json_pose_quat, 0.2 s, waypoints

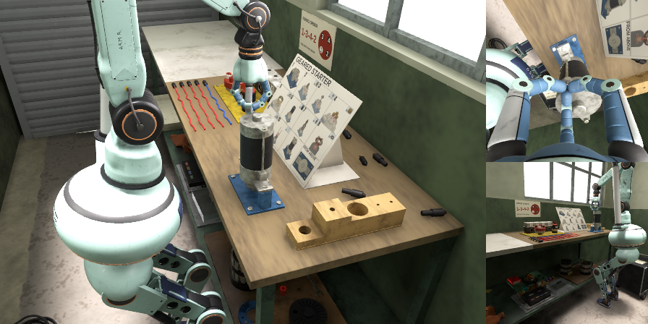R 265 11 1021, 1 0 -100, 59 -81 1, 4, tips 0 -10 133, 8 6 133, -9 5 133. Base. Camera -69 -933 1509, 26 79 -55, 95 -31 0
{"arm": {"position": [0.265, 0.011, 1.021], "rotation": [0.002, 0.951, 0.309, 0.003], "gripper": 0.004, "thumb": [0.000, -0.010, 0.133], "index": [0.008, 0.006, 0.133], "middle": [-0.009, 0.005, 0.133]}, "base": [0.000, 0.000, 0.000]}

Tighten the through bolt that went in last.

{"arm": {"position": [0.264, 0.011, 1.021], "rotation": [0.002, 0.984, 0.180, 0.003], "gripper": 0.009, "thumb": [0.000, 0.007, 0.119], "index": [-0.014, -0.008, 0.110], "middle": [0.014, -0.007, 0.109]}}
